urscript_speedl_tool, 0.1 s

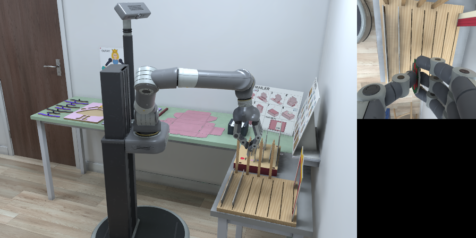R 308 600 1316, 16 99 -6, 93 -17 -33, 0, tips 0 -11 175, 30 8 177, 0 10 178, -30 8 177. Base. Camera 858, 0 35 94, 100 0 0

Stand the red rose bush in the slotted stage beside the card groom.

speedl(in_tool([0.213, -0.020, -0.124, -0.18, -0.01, 0.00]), a=5)
rq_move(254)
set_thumb([0.000, -0.017, 0.018])
set_index([0.000, 0.016, 0.007])
set_middle([0.000, 0.018, 0.001])
set_ring([0.000, 0.017, 0.000])
set_base([0.000, 0.000, 0.00])
